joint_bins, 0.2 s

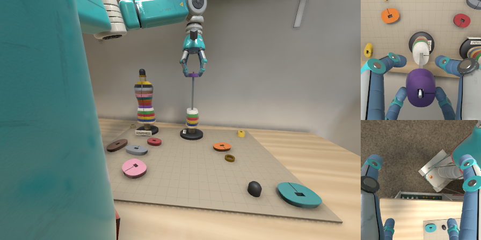R joints 138 63 -99 99 -35 112 148, 312 -222 439, -28 -20 -94, -9 98 -19, 126, tips 0 -73 123, 72 0 123, 0 72 123, -72 0 123. L joints 82 85 -62 85 -78 102 -155, 463 473 287, 0 -2 -100, -100 -9 0, 60, tips 0 35 123, 36 0 123, 0 -38 123, -37 0 123. Torso joints 445. Base. Head 56 18. Camera 129 77 261, 54 78 -31, 82 -57 0

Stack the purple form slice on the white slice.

128 128 128 128 128 128 128 255 128 128 128 128 128 128 128 128 128 128 128 128 121 133 127 143 120 115 135 90 128 128 128 128 128 128 128 129 128 129 128 128 128 128 128 128 128 128
